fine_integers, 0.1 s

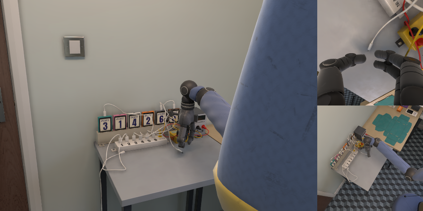R 756 -533 47, 0 1 -100, 38 -92 -1, 19, tips 0 -22 158, 15 20 160, -15 20 160. Base. Camera 47 349 602, 67 -67 -31, -70 -72 4
75565,-53259,4722,-30753,-6071,12,1881,0,-2155,15831,1517,1960,15985,-1517,1993,15993,0,0,0

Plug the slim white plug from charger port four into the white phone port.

76708,-53036,3951,-31092,-3909,16,1908,0,-2219,15825,1517,1890,15982,-1517,1923,15991,0,-5,-2
